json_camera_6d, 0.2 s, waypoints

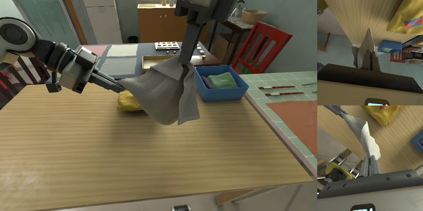R 59 -107 275, -17 68 71, 54 -54 65, 7. L -119 -53 365, 76 39 52, -5 -77 64, 3. Base. Head -6 46. Camera 1233, 0 -70 -72
{"right": {"position": [0.059, -0.107, 0.275], "rotation": [-0.822, -0.499, 0.276, 0.543, -0.536, 0.647], "gripper": 0.007}, "left": {"position": [-0.119, -0.053, 0.365], "rotation": [-0.651, 0.513, 0.560, -0.051, -0.765, 0.642], "gripper": 0.003}, "base": [0.000, 0.000, 0.000], "head": [-0.101, 0.798]}

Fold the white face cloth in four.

{"right": {"position": [0.062, -0.100, 0.282], "rotation": [-0.873, -0.469, 0.131, 0.412, -0.567, 0.713], "gripper": 0.005}, "left": {"position": [-0.126, -0.061, 0.352], "rotation": [-0.714, 0.485, 0.505, -0.054, -0.757, 0.651], "gripper": 0.000}, "base": [0.000, 0.000, 0.000], "head": [-0.102, 0.798]}
